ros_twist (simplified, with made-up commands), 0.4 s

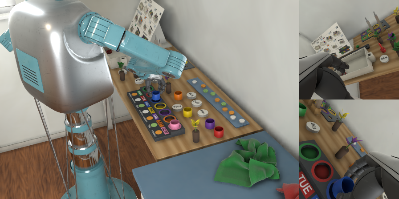R 367 -154 69, 0 0 -100, 99 -17 0, 36, tips 15 21 124, 21 70 125, 4 72 125. L 310 388 276, 0 0 -100, -100 0 0, 96, tips 15 12 123, 21 -106 124, 4 -106 125. Base. Camera -688 -1311 983, 56 64 -52, 72 -69 -8

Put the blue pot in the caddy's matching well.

right_twist: {linear: {x: -0.001, y: 0.002, z: -0.003}, angular: {x: -0.06, y: 0.01, z: 0.00}}
right_gripper: {position: 0.020}
right_thumb: {thumb_x: 0.000, thumb_y: 0.000, thumb_z: 0.000}
right_index: {index_x: 0.000, index_y: 0.000, index_z: 0.000}
right_middle: {middle_x: 0.000, middle_y: 0.000, middle_z: 0.000}
left_twist: {linear: {x: 0.000, y: 0.000, z: 0.000}, angular: {x: 0.00, y: 0.00, z: 0.00}}
left_gripper: {position: 0.096}
left_thumb: {thumb_x: 0.000, thumb_y: 0.000, thumb_z: 0.000}
left_index: {index_x: 0.000, index_y: 0.000, index_z: 0.000}
left_middle: {middle_x: 0.000, middle_y: 0.000, middle_z: 0.000}
cmd_vel: {linear: {x: 0.000, y: 0.000}, angular: {z: 0.000}}
